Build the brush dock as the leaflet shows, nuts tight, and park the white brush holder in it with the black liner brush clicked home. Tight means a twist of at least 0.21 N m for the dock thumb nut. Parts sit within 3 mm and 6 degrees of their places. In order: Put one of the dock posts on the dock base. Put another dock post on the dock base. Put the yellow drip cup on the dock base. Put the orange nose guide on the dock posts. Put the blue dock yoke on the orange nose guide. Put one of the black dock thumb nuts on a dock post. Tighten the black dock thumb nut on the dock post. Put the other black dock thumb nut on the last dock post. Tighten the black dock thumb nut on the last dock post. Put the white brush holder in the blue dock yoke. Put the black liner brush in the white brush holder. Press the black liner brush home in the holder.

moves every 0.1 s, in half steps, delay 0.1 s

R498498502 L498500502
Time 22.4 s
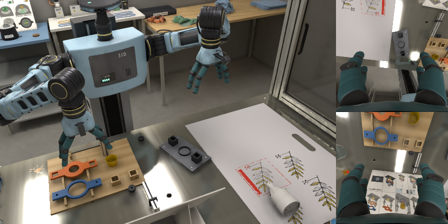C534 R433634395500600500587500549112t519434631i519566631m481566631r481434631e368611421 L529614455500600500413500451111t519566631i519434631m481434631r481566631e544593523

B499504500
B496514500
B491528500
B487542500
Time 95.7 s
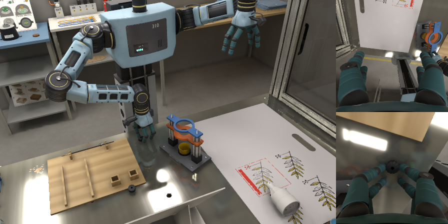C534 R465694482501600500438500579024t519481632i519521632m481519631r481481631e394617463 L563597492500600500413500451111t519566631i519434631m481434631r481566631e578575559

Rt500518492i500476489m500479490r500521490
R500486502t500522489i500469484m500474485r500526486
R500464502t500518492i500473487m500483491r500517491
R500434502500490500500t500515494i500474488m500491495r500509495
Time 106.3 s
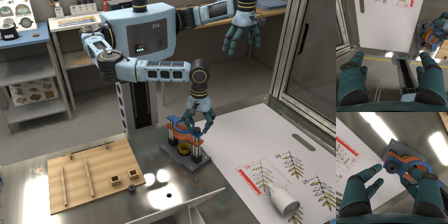C534 R520654447501600500401501515040t518472631i519528631m481528631r481472631e444599463 L563597492500600500413500451111t519566631i519434631m481434631r481566631e578575559

R474498494500352500500
R475500492500350500500
R479500485500350498500
R483500483500350498500
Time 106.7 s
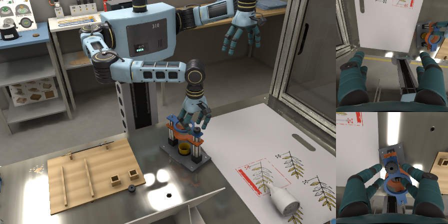C534 R516654446501600500422501437040t518472631i519528631m481528631r481472631e440599462 L563597492500600500413500451111t519566631i519434631m481434631r481566631e578575559

R487498481500352498500
R491498479498352500500
R497498478498350500500
R501498478498350500500
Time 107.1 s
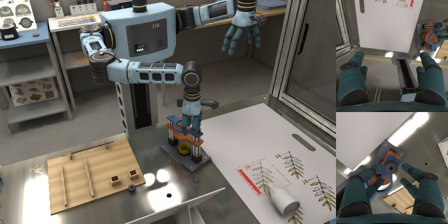C534 R515654443501600501483501402040t518472631i519528631m481528631r481472631e439599461 L563597492500600500413500451111t519566631i519434631m481434631r481566631e578575559

R505500480500350498500
R509504481500350498500
R509506487500374498500
R508504493498418500500
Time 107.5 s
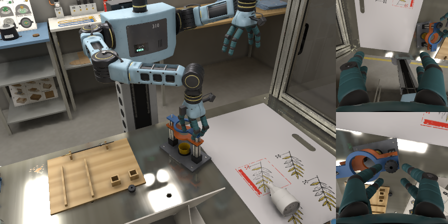C534 R516655439501600501569500427040t518472631i519528631m481528631r481472631e443598463 L563597492500600500413500451111t519566631i519434631m481434631r481566631e578575559

hold
hold
hold
hold
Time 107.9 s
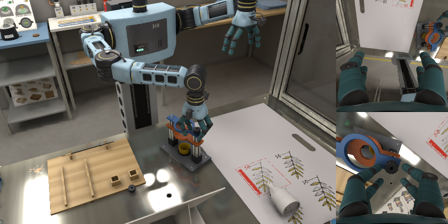C534 R517655438501600501585500447040t518472631i519528631m481528631r481472631e444598463 L563597492500600500413500451111t519566631i519434631m481434631r481566631e578575559

Rt500506500i500494500m500494500r500506500
Rt500505499i500495499m500496499r500505499
Rt500514496i500479494m500479494r500521494
Rt500505500i500495500m500496500r500505500
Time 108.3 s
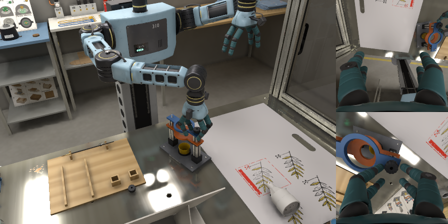C534 R517655438501600501585500447031t518477631i519524631m481524631r481477631e444598463 L563597492500600500413500451111t519566631i519434631m481434631r481566631e578575559

Ri500497501m500498501r500503501
Rt500498501i500501501m500502502
Rt500512495i500479492m500482493r500518493
Rt500524488i500463478m500465479r500535479
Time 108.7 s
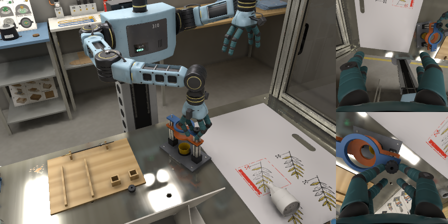C534 R517655438501600501585500447025t518479631i519520631m481518630r481483631e444598463 L563597492500600500413500451111t519566631i519434631m481434631r481566631e578575559

R496500502500508500500t500531483i500456469m500460470r500541469
R490500507500550500500t500529484m500471477r500529476
R485498513502596500500t500530484i500456469m500470478r500530477
R483498519502634500500
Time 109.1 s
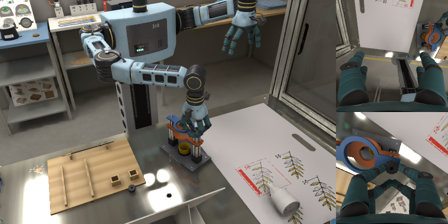C534 R516655439501600501572500431020t518482629i519518630m481505625r481495626e442599463 L563597492500600500413500451111t519566631i519434631m481434631r481566631e578575559

R484500523502652500500m500471478
R490500525502658500500
R494500526502660500500t501529485i500457470m500472478r500529477
R500498526504662500500t501528486i500458471m500472479r500529478
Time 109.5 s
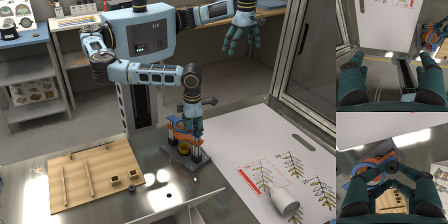C534 R515655442502600501496501400020t518482629i519518630m481505626r481495626e439599461 L563597492500600500413500451111t519566631i519434631m481434631r481566631e578575559

R506498526504662500500
R511498521504662500500i500458472m500473480r500528479
R515498519502660502500
R519498515502660502500t499527486i500459472
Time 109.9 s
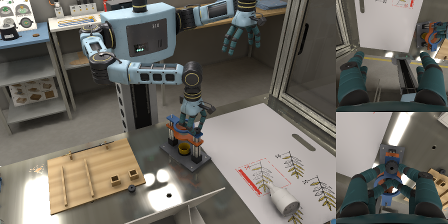C534 R516655446502600501427502432020t519482629i519518630m481505626r481495626e439599461 L563597492500600500413500451111t519566631i519434631m481434631r481566631e578575559

R521498511502660500500
R522498505502660500500t500527487m500473481r500527480
R522498501502660500500
R520500495502662500500
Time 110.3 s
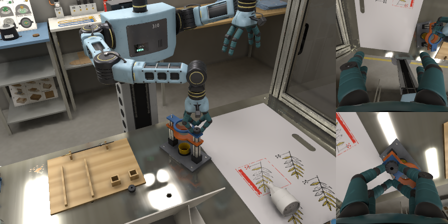C534 R520655447502600501403502524020t518482629i519518630m481505626r481495626e444600463 L563597492500600500413500451111t519566631i519434631m481434631r481566631e578575559

R517500489502662500500
R515500485502660500500
R511500481502660500500
R507500478502660502500i500459473m500474481
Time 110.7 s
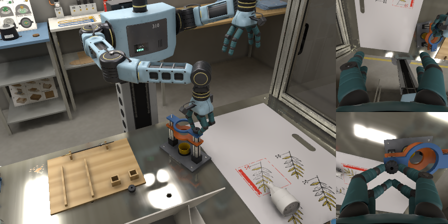C534 R523655445502600500457501590020t519482629i519518630m481505626r481495626e448600466 L563597492500600500413500451111t519566631i519434631m481434631r481566631e578575559

R500500476502660502500
R494500476502660502500
R488500477500660500500
R483500481500660500500
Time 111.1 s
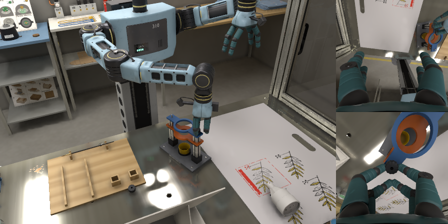C534 R523655441501600500543499590020t519482629i519518630m481505626r481495626e450600467 L564597492500600500413500451111t519566631i519434631m481434631r481566631e578575559

R479500483500662500500
R475500488502662500500
R475500492502652500500
R480500495502610500500
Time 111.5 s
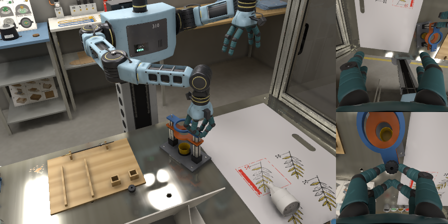C534 R521655438501600500594499534020t519482629i519518630m481505626r481495626e449600466 L563597492500600500413500451111t519566631i519434631m481434631r481566631e578575559

R486500499500564500500
hold
hold
hold
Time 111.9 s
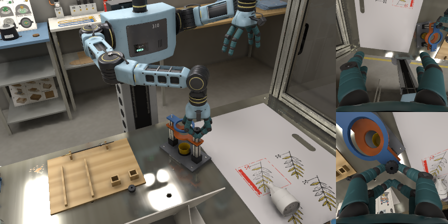C534 R519655438501600500600499497020t519482629i519518630m481505626r481495626e446601465 L563597492500600500413500451111t519566631i519434631m481434631r481566631e578575559

R498500500
hold
Rt500526488r500527481
hold
R496500502t500514495i500477490m500486492r500515492
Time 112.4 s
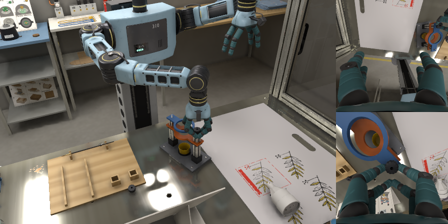C534 R519655438501600500600499497021t519481630i519518630m481505626r481495627e446601465 L563597492500600500413500451111t519566631i519434631m481434631r481566631e578575559

Rt500501500i500501500m500501500r500500499
Rt500498500i500502500m500502500r500498500
Rt500496500i500504500m500504500r500496500
Rt500491500i500507500m500513502r500486502
Rt500489501i500509500m500516503r500484503
Rt500495501i500506500m500516503r500484503
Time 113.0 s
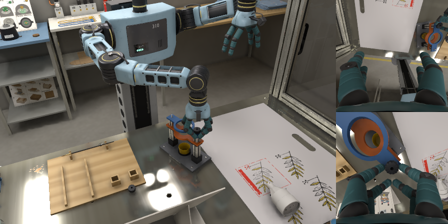C534 R519656438501600500600499496033t519475630i519524630m481513628r481487628e446601465 L563597492500600500413500451111t519566631i519434631m481434631r481566631e578575559

Rm500511503
R502496502500474500500m500507502r500493502
R508492503500426500500r500496501
R516490507500382500500
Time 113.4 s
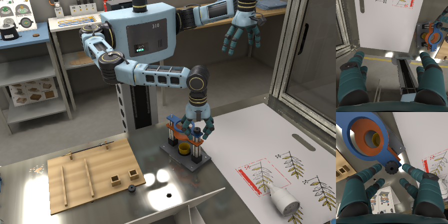C534 R519656438501600500600499499041t519472631i519528631m481526631r481475630e446601465 L563597492500600500413500451111t519566631i519434631m481434631r481566631e578575559

R519492513500354500500
R517494517500344498500m500501500
R515496521498340498500
R510496523498340498500
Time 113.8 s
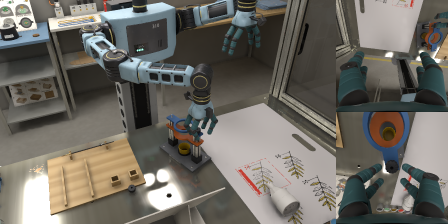C534 R522654439501600501577499564041t519472631i519528630m481527631r481473631e450599467 L564597492500600500413500451111t519566631i519434631m481434631r481566631e578575559

R506498526498340498500
R500498526500340498500
R494498526500340498500
R488498525500340500500
